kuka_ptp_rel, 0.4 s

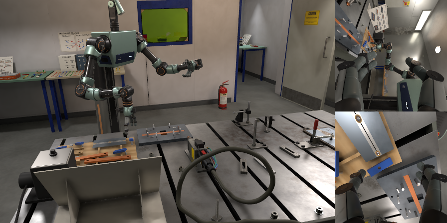R joints -3 32 103 33 -98 -100, 407 -383 92, 1 1 -100, -29 96 0, 114, tips 0 -66 146, 12 64 147, -12 65 147. L joints 30 19 74 107 -99 100, 546 143 371, -6 -100 -4, -7 -3 100, 64, tips 0 41 146, 12 -40 147, -12 -40 147. Torso joints 848. Base. Camera 1293 -1522 707, -45 83 -34, 88 46 -4

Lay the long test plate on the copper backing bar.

R: PTP_REL {A1 -18.45, A2 25.38, A3 2.16, A4 20.31, A5 21.03, A6 -9.38}
R: GRIP(113.8)
L: PTP_REL {A1 0.11, A2 -0.03, A3 -0.21, A4 -0.05, A5 -0.05, A6 -0.06}
L: GRIP(63.9)
